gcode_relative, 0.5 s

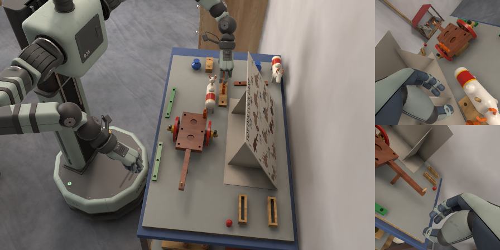R 469 -334 184, 8 0 -100, 99 8 8, 18, tips 13 24 105, 19 55 106, 5 54 106, -9 33 55. L 577 197 150, 0 0 -100, -43 90 -1, 27, tips 12 -20 104, 20 -59 105, 5 -59 105, -8 -34 55. Base. Camera 859 -834 1171, -24 58 -78, 92 40 2

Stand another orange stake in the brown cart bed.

T1 G91 G1 X0.1 Y0.5 Z0.1 A0.0 B0.0 C0.0 S18.2
T2 G91 G1 X1.0 Y29.6 Z-46.9 A0.2 B0.2 C-5.7 S26.9
